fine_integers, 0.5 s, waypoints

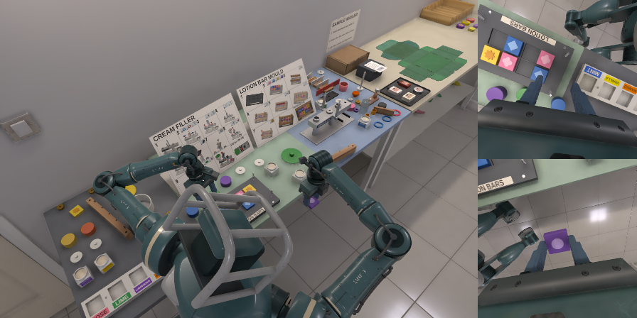R 486 -67 147, 0 0 -100, 95 -32 0, 43. L 290 259 141, -5 -33 -94, -99 15 0, 55. Base. Camera -161 -218 1056, 55 40 -73, 54 -84 -5
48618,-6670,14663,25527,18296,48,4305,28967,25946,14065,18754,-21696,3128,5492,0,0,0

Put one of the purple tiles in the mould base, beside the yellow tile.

46683,12372,11021,25525,18315,111,3423,20253,42536,14041,24593,-17041,2677,5492,11,-17,1
